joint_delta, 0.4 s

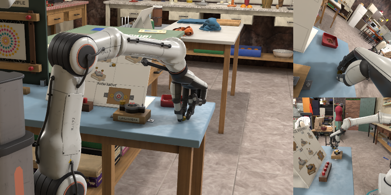R joints 8 3 99 -10 48 -18, 661 -56 823, 1 0 -100, 100 -8 1, 13, tips 21 48 178, 34 82 179, 9 83 179, -14 57 94, -30 55 85. Torso joints 187. Base. Camera -699 -724 1334, 82 50 -29, 53 -85 3

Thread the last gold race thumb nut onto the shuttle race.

R502500493508510480487t501513496i498495497m499496497r500500495l501501495 B500500500
